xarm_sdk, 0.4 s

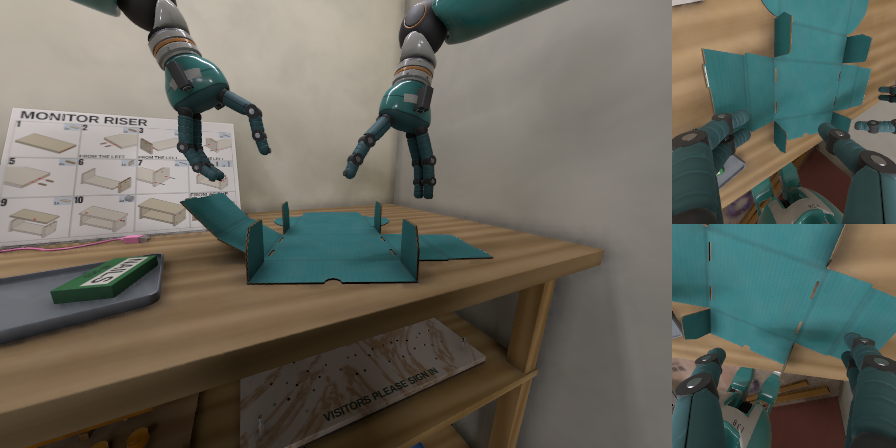R 557 -112 121, -15 20 -97, 32 -91 -24, 126, tips 0 -75 145, 12 73 147, -12 74 147. L 573 138 156, 1 -43 -90, -4 -90 43, 75, tips 0 47 146, 12 -46 147, -12 -45 146. Base. Head -3 13. Camera 188 -4 135, 97 -5 -23, -5 -100 0
right.set_servo_cartesian([556.7, -111.6, 121.4, -165.9, 4.1, 20.5])
right.set_gripper_position(850)
right.move_thumb(0.0, -75.1, 145.4)
right.move_index(11.5, 73.3, 146.7)
right.move_middle(-11.5, 73.5, 146.9)
left.set_servo_cartesian([573.1, 138.0, 155.7, 154.4, -1.8, -1.9])
left.set_gripper_position(509)
left.move_thumb(0.0, 47.1, 145.5)
left.move_index(11.5, -45.5, 146.9)
left.move_middle(-11.5, -45.4, 146.4)
base.move(0.0, 0.0, 0.0)
head.move(-2.7, 13.1)

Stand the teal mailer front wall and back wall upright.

right.set_servo_cartesian([548.2, -121.8, 126.2, -161.4, -6.3, 30.4])
right.move_index(11.5, 73.7, 146.6)
right.move_middle(-11.5, 73.8, 146.8)
left.set_servo_cartesian([570.3, 91.3, 152.8, 160.1, -1.2, -1.7])
left.set_gripper_position(511)
left.move_thumb(0.0, 47.4, 145.5)
left.move_index(11.5, -45.0, 146.9)
left.move_middle(-11.5, -45.8, 146.4)
base.move(0.0, -0.1, 0.0)
